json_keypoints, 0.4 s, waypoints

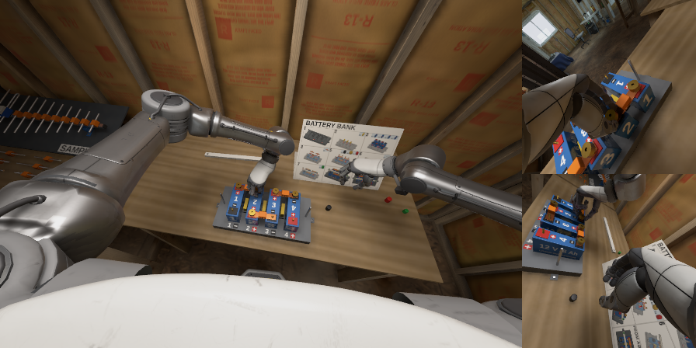R 505 -301 193, 1 0 -100, 55 83 1, 29, tips 15 28 134, 26 73 135, 7 73 135, -11 44 71. L 495 56 126, -1 0 -100, 86 -50 -1, 19, tips 15 -31 134, 27 -66 135, 6 -67 135, -12 -47 60. Base. Head 5 55. Camera 128 3 761, 57 5 -82, 9 -100 0
{"right": {"points": [504.3, -301.5, 313.1, 491.7, -321.3, 192.9, 518.7, -280.9, 193.3], "thumb": [14.9, 28.3, 134.4], "index": [25.7, 73.1, 135.2], "middle": [6.6, 73.0, 135.2], "ring": [-10.9, 43.6, 71.2]}, "left": {"points": [495.8, 55.6, 246.3, 511.9, 45.9, 126.2, 478.2, 65.5, 126.4], "thumb": [15.5, -31.5, 133.6], "index": [26.6, -65.9, 135.2], "middle": [5.9, -67.3, 134.7], "ring": [-11.5, -47.0, 60.0]}, "base": [0.0, 0.0, 0.000], "head": [0.093, 0.961]}

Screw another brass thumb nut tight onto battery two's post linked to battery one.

{"right": {"points": [504.5, -301.1, 313.2, 492.0, -321.0, 193.0, 518.9, -280.7, 193.3], "thumb": [15.1, 28.3, 134.4], "index": [26.0, 73.4, 135.7], "middle": [6.4, 73.6, 135.2], "ring": [-11.0, 43.6, 70.4]}, "left": {"points": [496.0, 55.7, 246.4, 515.9, 43.7, 126.3, 474.4, 67.8, 126.6], "thumb": [14.4, -28.1, 133.5], "index": [25.4, -74.1, 135.1], "middle": [6.9, -74.1, 134.7], "ring": [-11.5, -45.0, 64.0]}, "base": [-0.1, -0.1, 0.000], "head": [0.095, 0.961]}
